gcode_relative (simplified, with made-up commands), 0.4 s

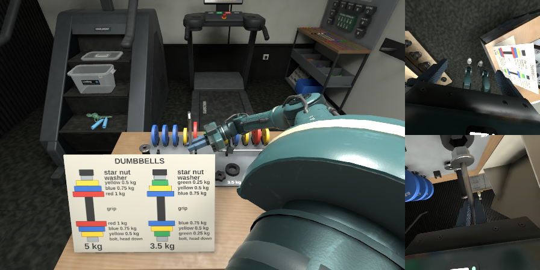R 487 -455 150, 56 75 -34, -80 60 0, 11. L 547 180 496, 0 0 -100, 0 -100 0, 110. Base. Head -49 39. Camera 86 -65 656, 51 -59 -63, -75 -66 0

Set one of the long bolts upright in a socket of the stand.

T1 G91 G1 X-0.5 Y0.6 Z-12.0 A0.0 B0.0 C0.3 S0.0
